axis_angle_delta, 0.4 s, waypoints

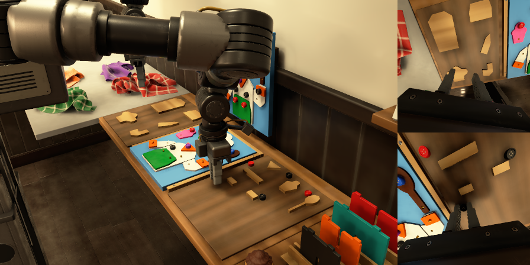R 441 -196 26, 0 0 -100, -3 -100 0, 16. L 365 262 149, 0 0 -100, -28 -96 0, 41. Base. Camera 153 -964 607, 27 83 -48, 94 -34 -6

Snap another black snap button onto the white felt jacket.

right position: -1.7 5.1 4.2; gripper: 0.0
left position: 0.0 0.0 0.0
base: 0.0 0.0 0.0
